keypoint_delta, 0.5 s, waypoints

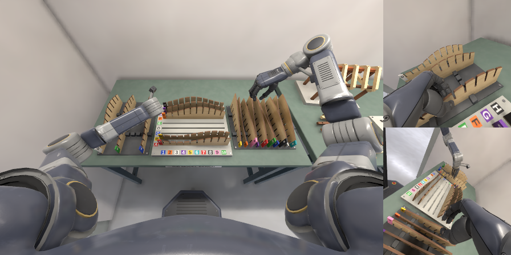R 311 428 439, 0 100 0, -100 0 0, 16, tips 15 32 124, 24 62 125, 6 63 125, -9 40 66, -22 39 59. L -262 582 444, 3 93 36, 100 0 -9, 16, tips 15 -31 124, 21 -62 125, 4 -62 125, -12 -63 122, -27 -65 109. Base. Head 0 57. Camera 663, 0 84 54, 100 0 0

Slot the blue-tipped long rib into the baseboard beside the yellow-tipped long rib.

R500500500505500500496500500t500499499i500500500m500500500r500500501l500500501 L500500500488500501512500499t500493500i500507500m500507500r500507500l500507500 B500500500
